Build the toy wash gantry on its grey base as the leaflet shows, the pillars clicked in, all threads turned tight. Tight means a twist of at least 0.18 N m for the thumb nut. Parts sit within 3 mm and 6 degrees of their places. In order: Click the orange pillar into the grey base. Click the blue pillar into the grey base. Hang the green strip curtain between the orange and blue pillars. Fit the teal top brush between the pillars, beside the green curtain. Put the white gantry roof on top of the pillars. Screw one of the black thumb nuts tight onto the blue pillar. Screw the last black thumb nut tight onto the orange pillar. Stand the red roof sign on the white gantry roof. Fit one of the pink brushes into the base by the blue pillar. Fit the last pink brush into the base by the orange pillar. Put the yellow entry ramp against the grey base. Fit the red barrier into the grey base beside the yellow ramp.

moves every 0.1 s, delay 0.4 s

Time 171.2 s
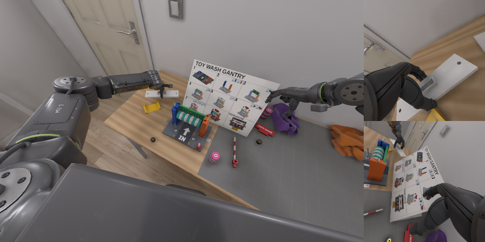C556 R592592327499600500462500592072t512497604i520582606m506582605r492534556l482533550e627552236 L466635393499600500506500400051t513495605i520432606m506431605r492465548l482466544e419565316 E513556

Lt502477498m499510498r500499499l500499499 E498500
E484500
E463500
E448500
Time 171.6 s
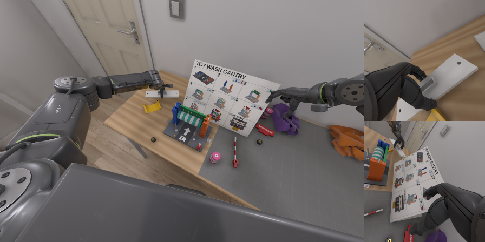C556 R592591327499600500462500592072t512497604i520582606m506582605r492534556l482533550e628552236 L467635393500600500506500400051t513495605i520432606m506431605r492465548l482466544e420565316 E513556

E453500
hold
hold
hold
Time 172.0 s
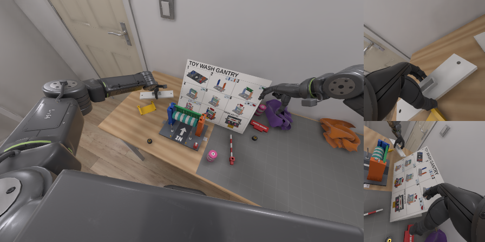C556 R584591334499600500454500589072t512497604i520582606m506582605r492534556l482533550e628552246 L454635390499600500514500401051t513495605i519432606m505431605r492464547l481465543e413565309 E508556

hold
hold
hold
L500498498
